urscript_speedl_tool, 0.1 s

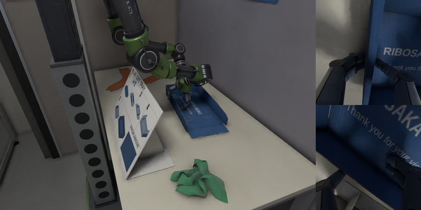R 80 590 963, -31 94 9, 77 31 -55, 76, tips 0 -47 145, 12 46 146, -12 45 147. L 124 604 1128, 2 100 -6, 22 -6 -97, 15, tips 0 20 143, 12 -12 146, -12 -12 146. Base. Camera 625, -2 53 85, 100 4 0

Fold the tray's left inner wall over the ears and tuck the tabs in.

speedl(in_tool([0.000, 0.000, 0.000, 0.00, 0.00, 0.00]), a=5) # right
rq_move(98) # right
set_thumb([0.000, 0.000, 0.000]) # right
set_index([0.000, 0.000, 0.000]) # right
set_middle([0.000, 0.000, 0.000]) # right
speedl(in_tool([0.000, -0.010, -0.001, 0.00, 0.00, 0.00]), a=5) # left
rq_move(254) # left
set_thumb([0.000, 0.000, 0.000]) # left
set_index([0.000, 0.000, 0.000]) # left
set_middle([0.000, 0.000, 0.000]) # left
set_base([0.000, 0.000, 0.00])
